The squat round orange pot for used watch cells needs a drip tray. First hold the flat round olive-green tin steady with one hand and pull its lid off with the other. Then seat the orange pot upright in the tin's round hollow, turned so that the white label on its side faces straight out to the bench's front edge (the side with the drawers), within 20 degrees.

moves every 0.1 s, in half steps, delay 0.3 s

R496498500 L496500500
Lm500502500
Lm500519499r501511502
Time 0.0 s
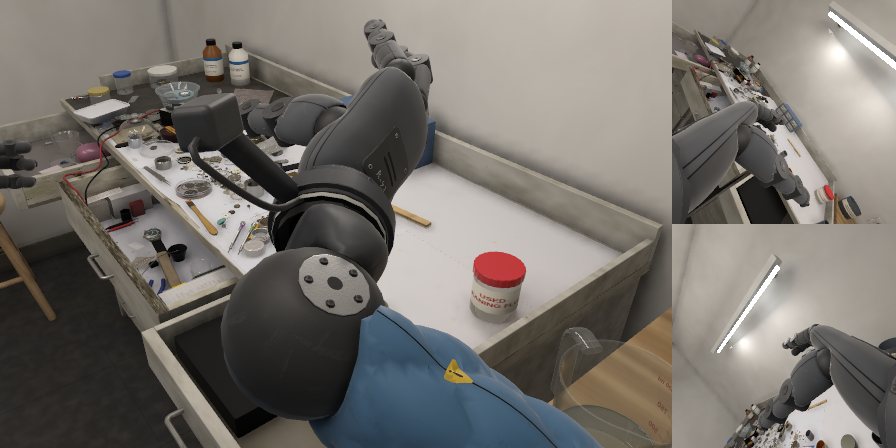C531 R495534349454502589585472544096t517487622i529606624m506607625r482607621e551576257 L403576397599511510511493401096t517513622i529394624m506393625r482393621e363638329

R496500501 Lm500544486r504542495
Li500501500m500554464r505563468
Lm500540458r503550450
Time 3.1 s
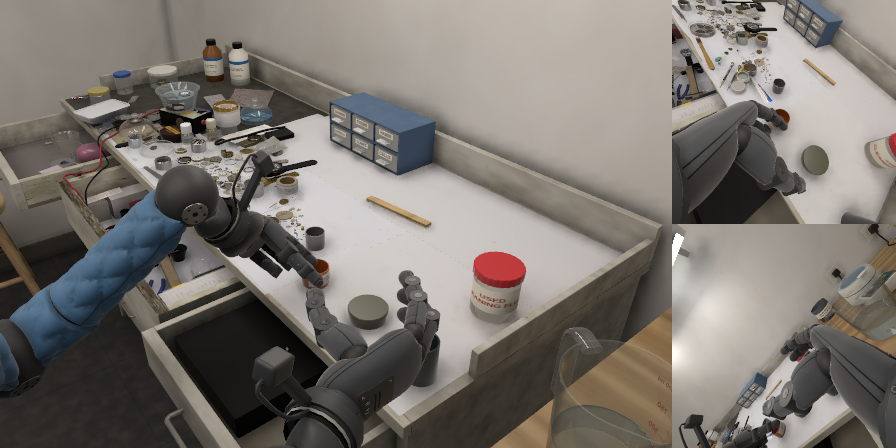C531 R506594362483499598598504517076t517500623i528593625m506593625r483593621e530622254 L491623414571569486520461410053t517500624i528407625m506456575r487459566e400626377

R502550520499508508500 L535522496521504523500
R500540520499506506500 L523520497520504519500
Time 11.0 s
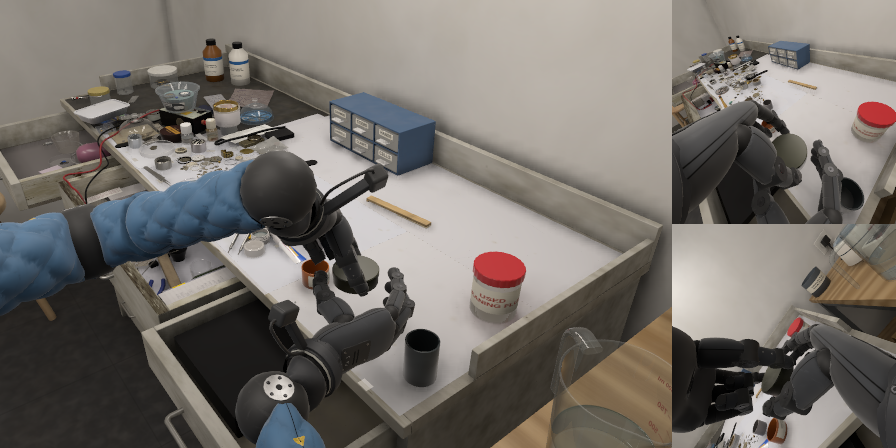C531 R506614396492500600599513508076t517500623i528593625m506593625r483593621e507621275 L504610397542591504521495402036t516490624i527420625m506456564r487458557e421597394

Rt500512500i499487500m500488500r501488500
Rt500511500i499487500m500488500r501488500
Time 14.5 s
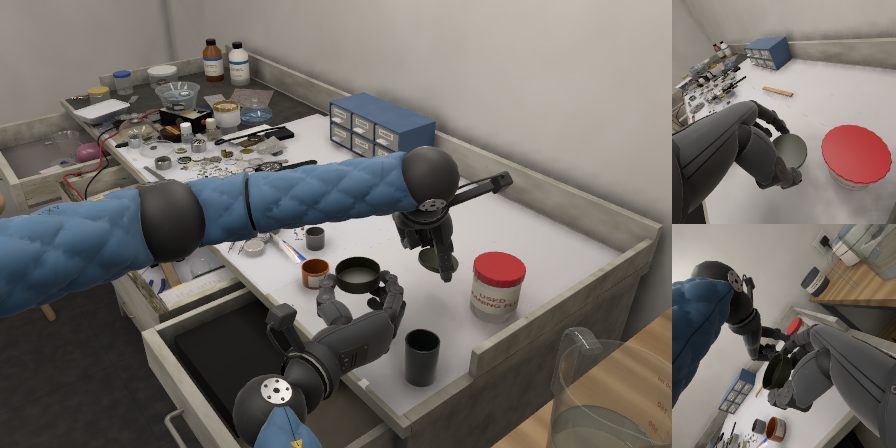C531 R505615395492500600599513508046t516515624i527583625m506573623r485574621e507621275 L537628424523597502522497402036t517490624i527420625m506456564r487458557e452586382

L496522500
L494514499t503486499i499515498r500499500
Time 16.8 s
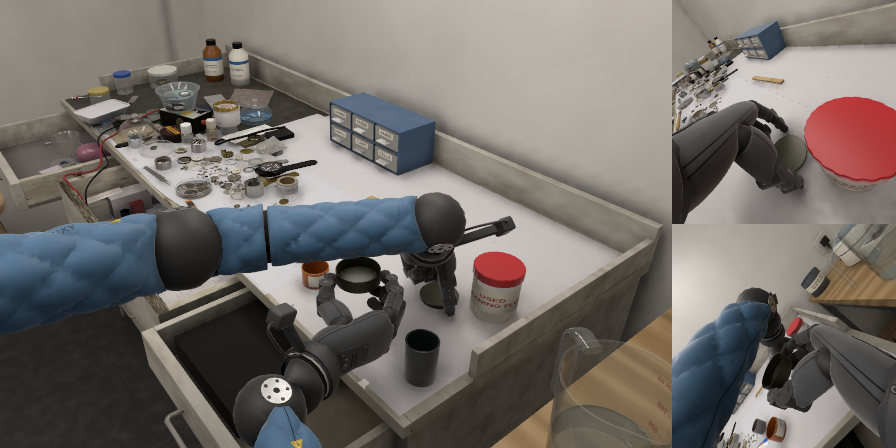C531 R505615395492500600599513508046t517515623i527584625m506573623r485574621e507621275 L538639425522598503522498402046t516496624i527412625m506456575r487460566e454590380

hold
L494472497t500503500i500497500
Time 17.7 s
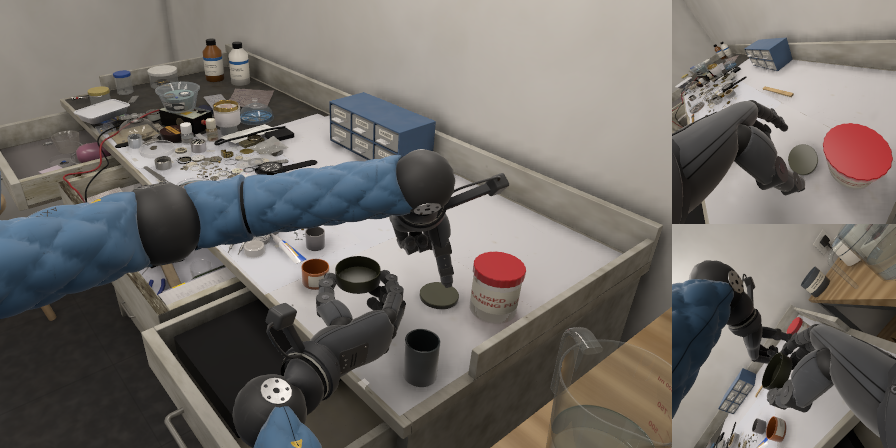C531 R505615395492500600599513508046t518515623i527584625m506573623r485574621e507621275 L534621421528596504522497402050t517499624i528409625m506456575r487460566e448586386

L424454442499500490500e449504520
L427460441499500490500e454504514
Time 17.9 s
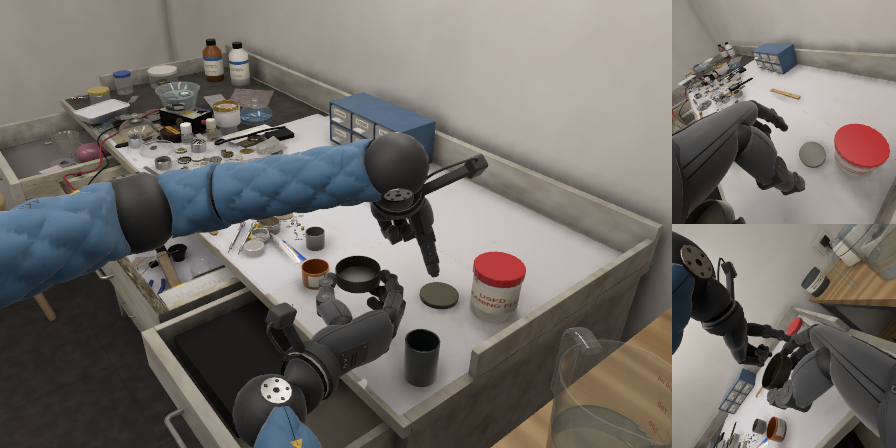C531 R505615395492500600599513508046t518515623i527584625m506573623r485574621e507621275 L525613414533594504522497402050t517499624i528409625m506456575r487460566e436585392

L434468448499500492500e462496511
L443476455499500496500e468482512
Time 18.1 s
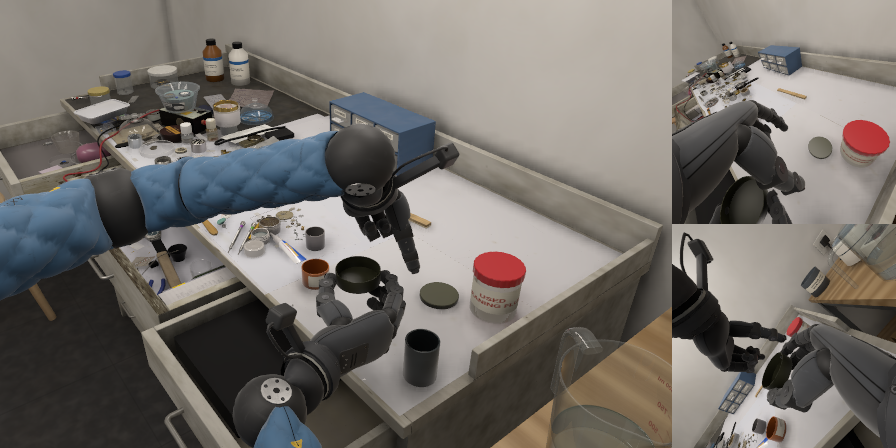C531 R505615395492500600599513508046t518515623i527584625m506573623r485574621e507621275 L517607408537593504522496402050t517499624i528409625m506456575r487460566e429585395

L458492469498500498500e479480509
L474502481e489488505
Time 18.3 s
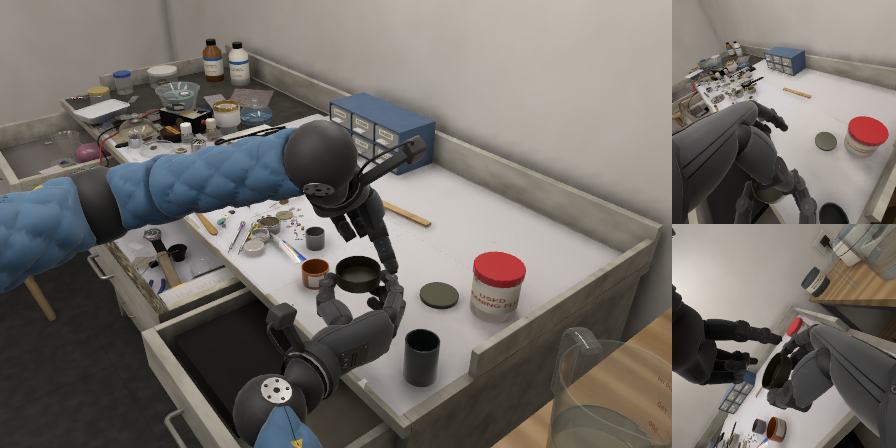C531 R505614395492500600599513508046t518515623i527584625m506573623r485574621e507621275 L511604403540591505521496402050t517499624i528409625m506456575r487460566e426585396

L487504492
Rt502517498 L494500497
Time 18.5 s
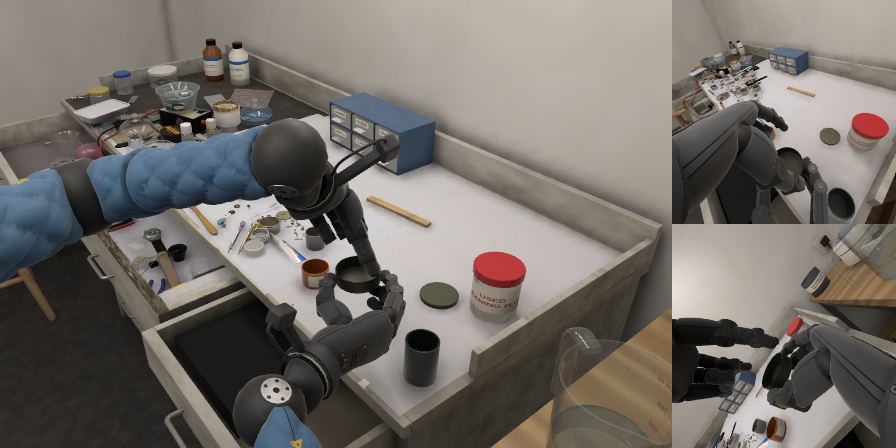C531 R505615395492500600599513508046t518515623i527584625m506573623r485574621e507621275 L506602399542591505521495402050t517499624i528409625m506456575r487460566e422584398

hold
hold
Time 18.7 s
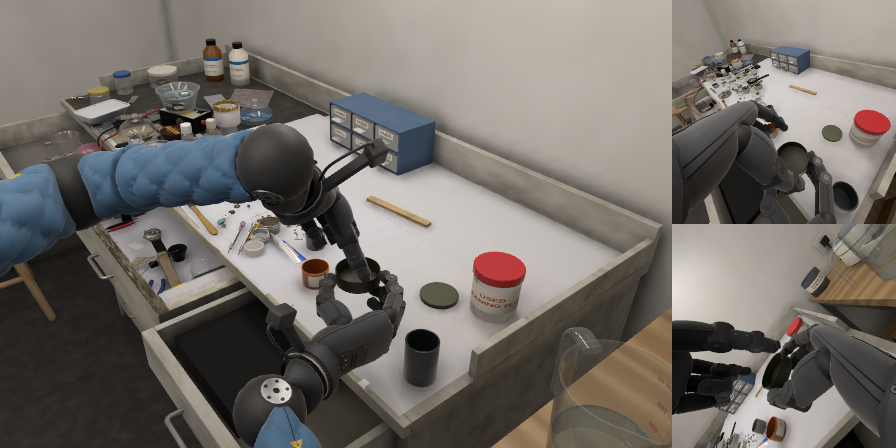C531 R505615395492500600599513508046t518515623i527584625m506573623r485574621e507621275 L504603397542591505521495402050t517499624i528409625m506456575r487460566e419582399

hold
hold
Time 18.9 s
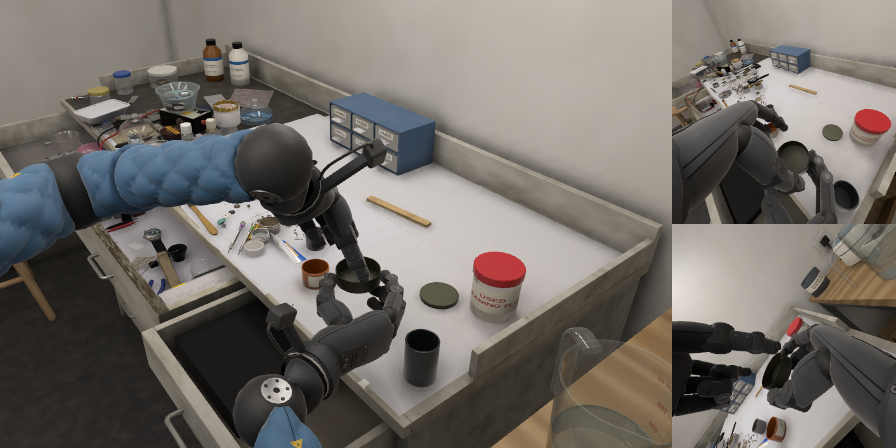C531 R505615395492500600599513508046t517515624i527584625m506573623r485574621e507621275 L504603397542591504521495402050t517499624i528409625m506456575r487460566e419582399

L498500502
L500500502
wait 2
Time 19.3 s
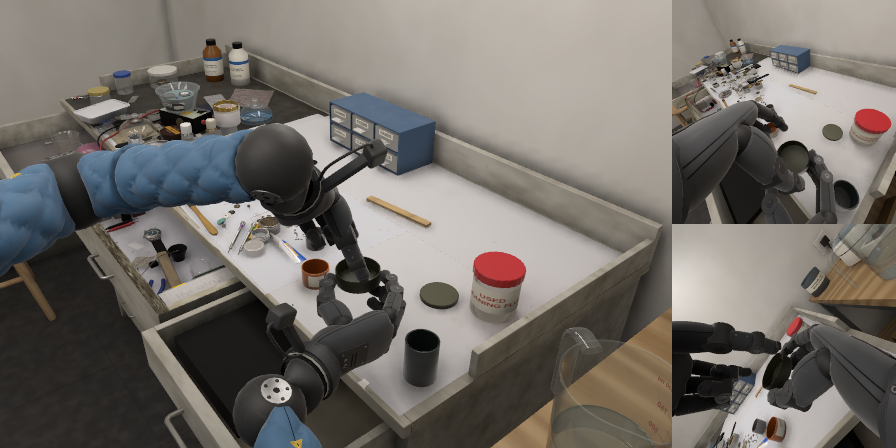C531 R505615395492500600599513508046t517515624i527584625m506573623r485574621e507621275 L504603397542591504521495402050t517499624i528409625m506456575r487460566e419582399

hold
L498510498
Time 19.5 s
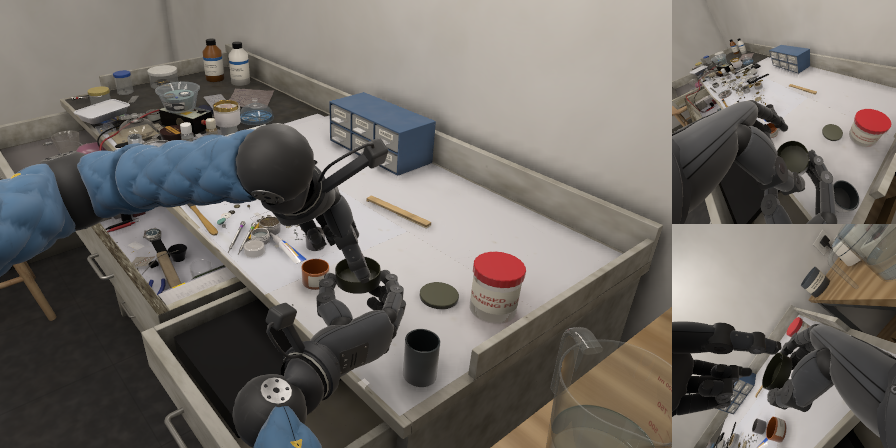C531 R505615395492500600599513508046t517515624i527584625m506573623r485574621e507621275 L504603397542591504521495402050t517499624i528409625m506456575r487460566e419582398

L498522498e502496500
L498528500e500492502
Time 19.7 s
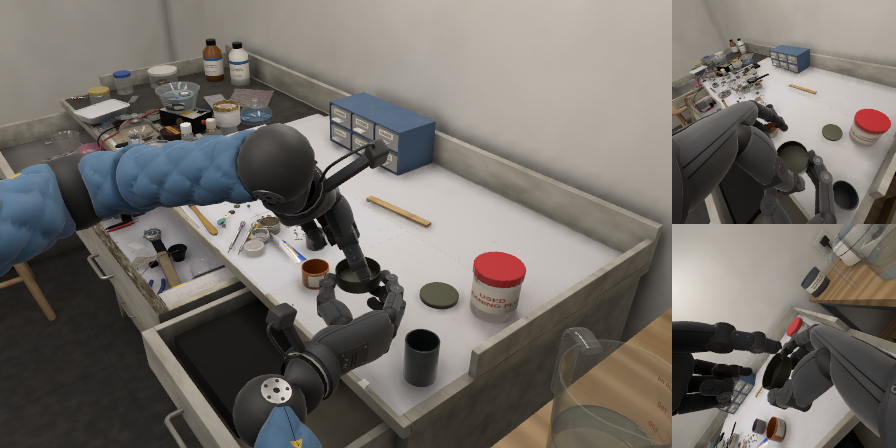C531 R505615395492500600599513508046t517515624i527584625m506573623r485574621e507621275 L504603397542591504521495402050t517499624i528409625m506456575r487460566e419582398

L496524501e500498500
L496520500e504508497
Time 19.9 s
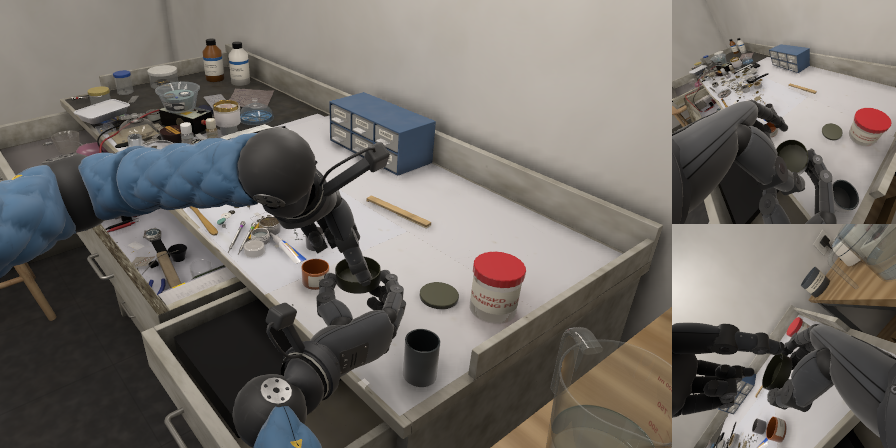C531 R505615395492500600599513508046t517515624i527584625m506573623r485574621e507621275 L504605397542591504521495402050t517499624i528409625m506456575r487460566e419582398

L496514500
hold
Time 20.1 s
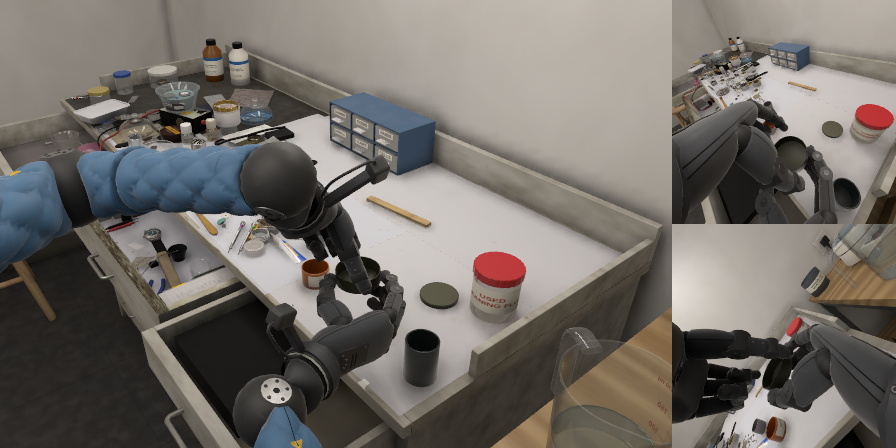C531 R505615395492500600599513508046t517515624i527584625m506573623r485574621e507621275 L504608397542591504521495402050t517499624i528409625m506456575r487460566e418581399

L498500500
Lt500498500i500502500
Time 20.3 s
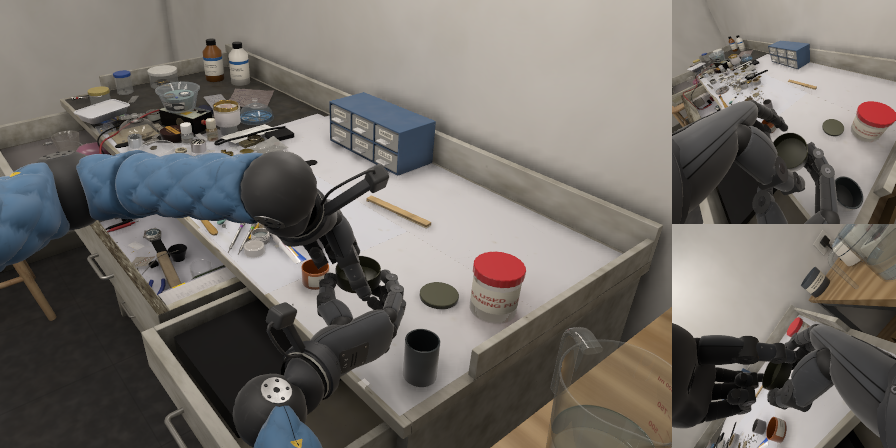C531 R505615395492500600599513508046t517515624i527584625m506573623r485574621e507621275 L504610397542591504521495402050t517499624i528409625m506456575r487460566e418582399

Lt500493500i499507500
Lt500489500i499511500
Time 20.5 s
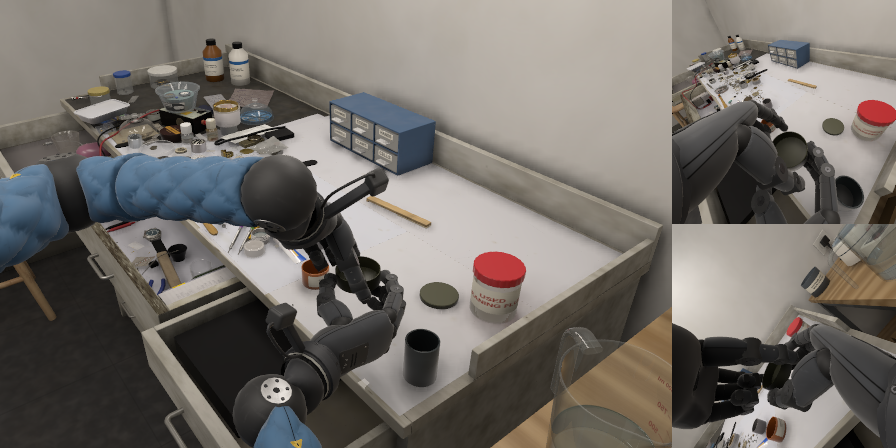C531 R505615395492500600599513508046t517515624i527584625m506573623r485574621e507621275 L504611397542591504521495402050t517499624i528409625m506456575r487460566e418582399

Lt500490500i499511500
Lt500491500i499510500
Lt500501500i500502500
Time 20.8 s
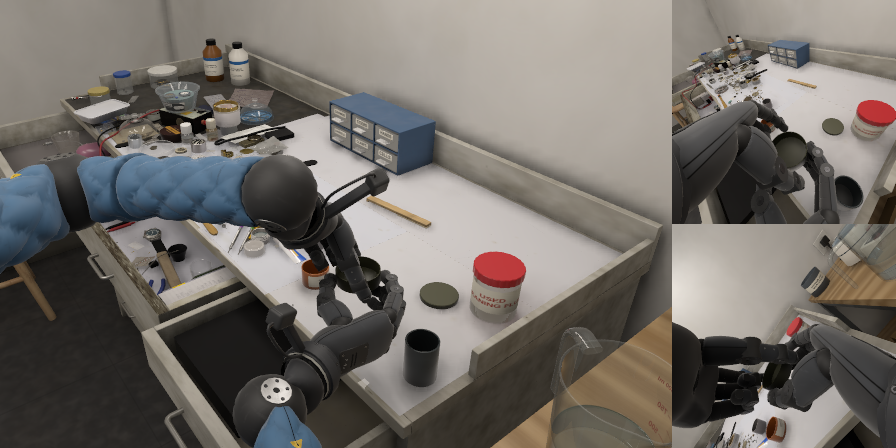C531 R505615395492500600599513508046t517515624i527584625m506573623r485574621e507621275 L504611397542591504521495402043t517494624i527414625m506456575r487460566e418582399

Lt501495500i500507499m500500498r500500498
Lt501488499i499513498m500500497r500500497
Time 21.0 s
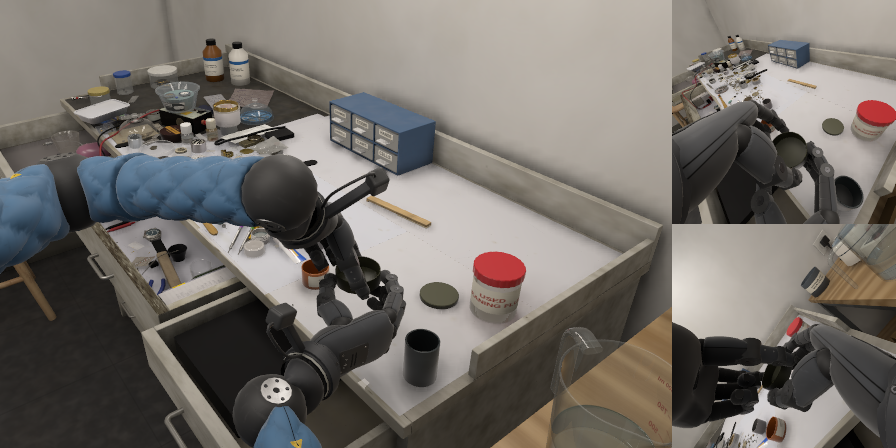C531 R505615395492500600599513508046t517515624i527584625m506573623r485574621e507621275 L504610397542591504521495402036t517489624i527418625m506456575r487460566e418582399

Lt501486499i499515498m500500497r500500497
Lt501484498i499517497m500500497r500500497
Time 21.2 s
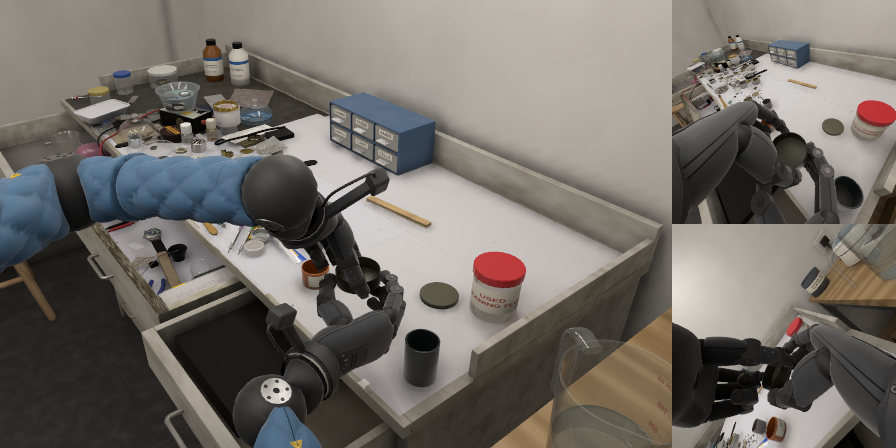C531 R505615395492500600599513508046t517515624i527584625m506573623r485574621e507621275 L504610397542591504521495402036t516490624i527418625m506456575r487460566e418582399

Lm500500497r500500497
Lm500500497r500500497
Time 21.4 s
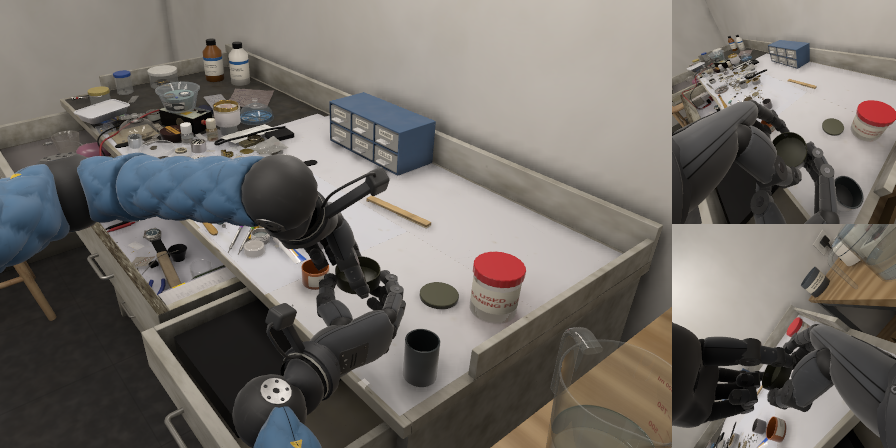C531 R505615395492500600599513508046t517515624i527584625m506573623r485574621e507621275 L504610397542591504521495402034t516488624i527419625m506456572r487460564e418582399

Lm500500497r500500497
Rt502513498i499488499
Rt501504500i500496500 Lm500500497r500499498
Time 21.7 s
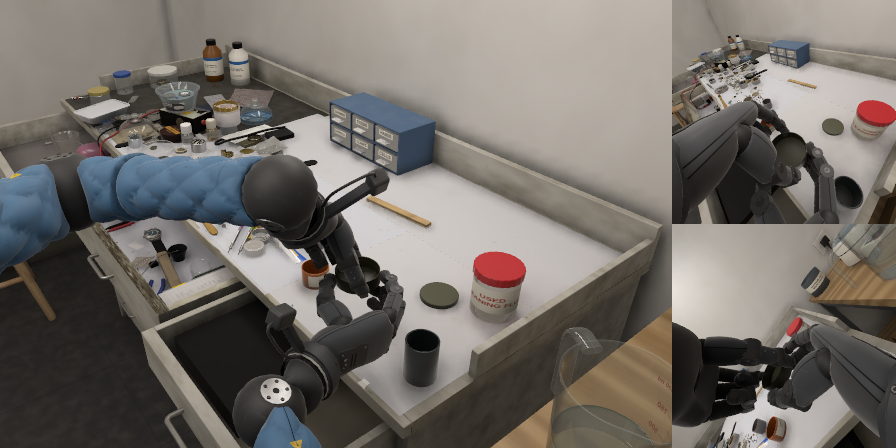C531 R505615395492500600599513508046t517515624i527583625m506573623r485574621e507621275 L504611397542591504521495402034t516488624i527419625m506456569r487460561e418582399

Rt500499500i500501500m500501500r500501500
Rt500499500m500502500r500502500
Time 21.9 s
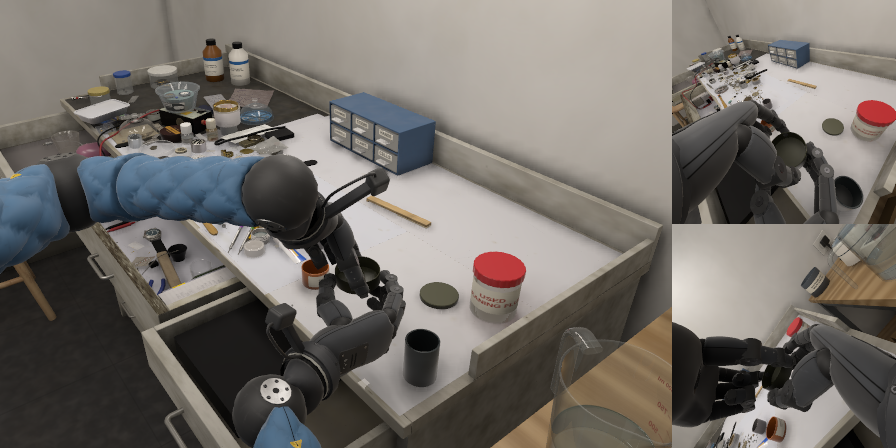C531 R505615395492500600599513508047t517515624i527583625m506573623r485574621e507621275 L504611397542591504521495402034t516488624i527419625m506456567r487460559e418582399

Rt500499500i500502500m500503500r500503500 Lm500499498r500499499
Rt500498500i500503500m500503500r500503500
Rt500494500i501506500m500507501r499507500
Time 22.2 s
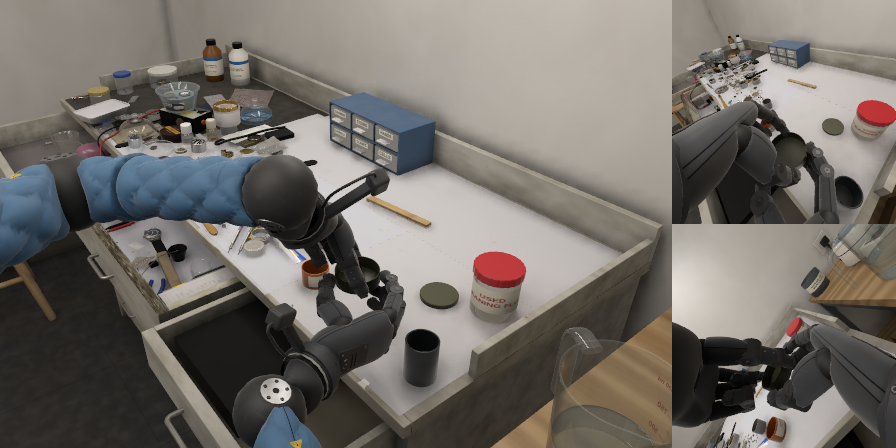C531 R505615395492500600599513508049t517513624i527584625m506573623r485574621e507621275 L504611397542591504521495402034t516488624i527419625m506456566r487459558e418582399

Rt501488499i501510500m500514501r499514500 Lt504484499r500499499
Rt501491500i501507500r499513500
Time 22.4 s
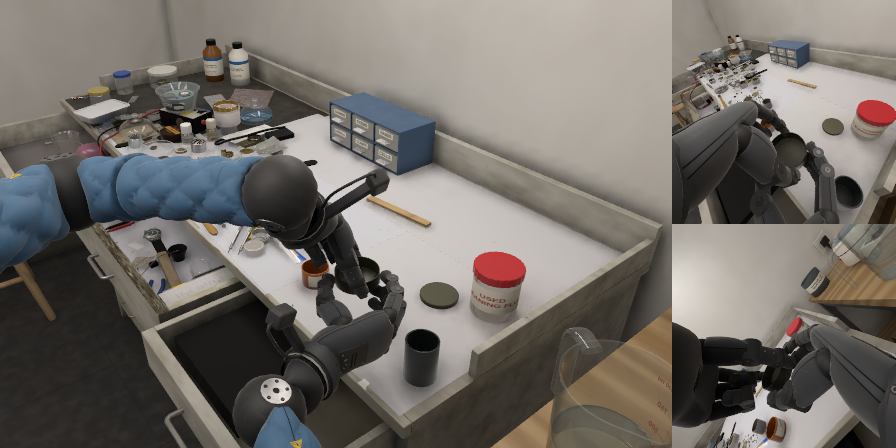C531 R505615395492500600599513508052t516512624i527585625m506575623r485576621e507621275 L504611397542591504521495402034t515488624i527420625m506456564r487458558e418582399

Rt500496500i500502500m500508500
R497498496i500497500
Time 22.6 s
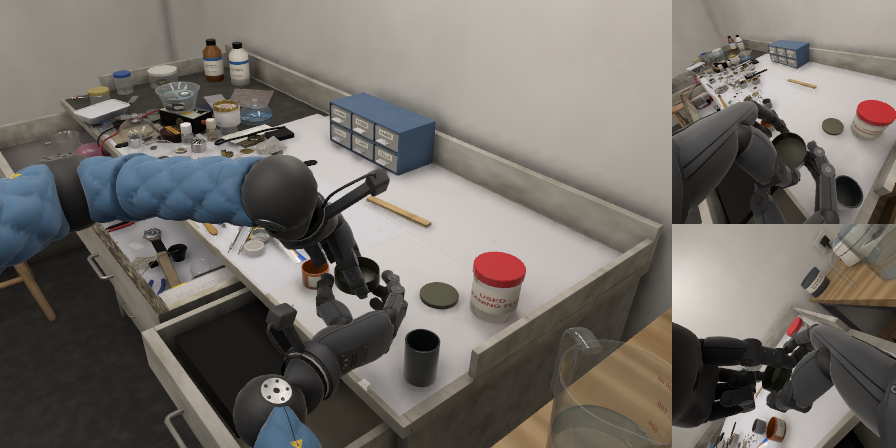C531 R505615395492500600599513508056t516510624i527588625m506578623r485579621e507621275 L504611397542591504521495402034t515488623i527420625m506455564r487458557e418582399

R499498476i500496500e524504485
R502500452e542508469 L496500501
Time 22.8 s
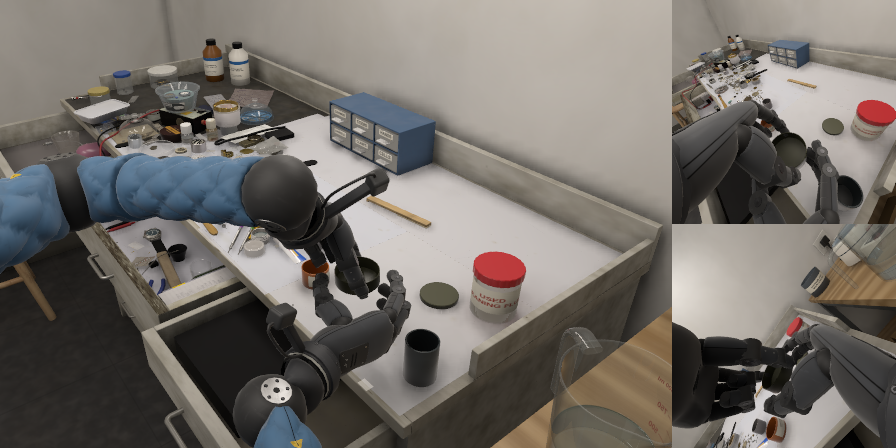C531 R505615395492500600599513508072t517502623i528595625m506588624r484589621e507621275 L504611397542591504521495402034t516488624i527420625m506455564r486457557e418582399

R505500430e545518449 L496498514
R505498414 L498500530
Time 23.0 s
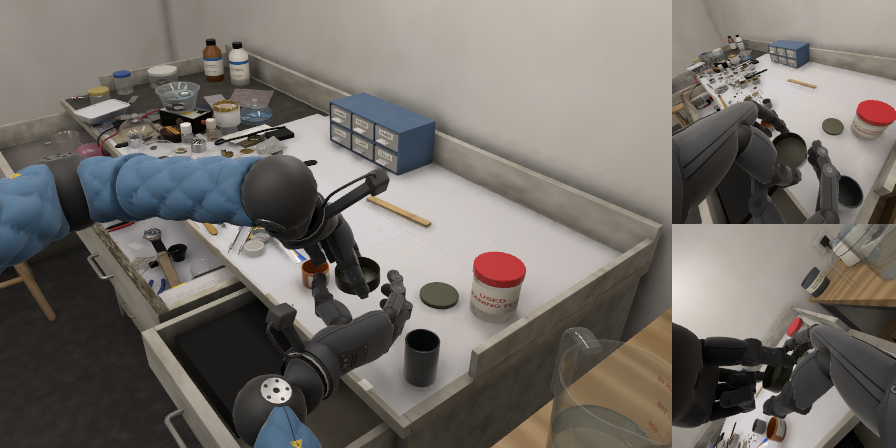C531 R505614395492500600599513508073t517502624i528593625m506590624r483591621e507621274 L504611397542591504521495402034t516488624i527420625m506455564r486457557e418582399

R503500408e516548419 L503506545
R505500410e502550418 L510518554
